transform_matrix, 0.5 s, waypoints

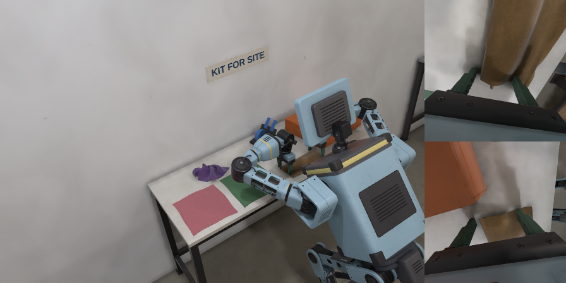R 441 -126 15, 0 -4 -100, -100 -4 1, 84. L 434 108 15, 0 1 -100, -100 -2 0, 76. Base. Camera -668 1016 1213, 75 -34 -56, -49 -86 -13
right matrix: 0.042 -0.999 -0.004 0.441 -0.998 -0.042 -0.040 -0.126 0.040 0.006 -0.999 0.015; gripper: 0.084
left matrix: 0.016 -1.000 0.003 0.434 -1.000 -0.016 0.015 0.108 -0.015 -0.004 -1.000 0.015; gripper: 0.076
base: 0.000 0.000 0.000

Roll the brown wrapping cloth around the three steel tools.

right matrix: 0.042 -0.999 -0.005 0.441 -0.998 -0.042 -0.040 -0.126 0.040 0.007 -0.999 0.013
left matrix: 0.016 -1.000 0.008 0.434 -1.000 -0.016 0.004 0.107 -0.004 -0.008 -1.000 0.012
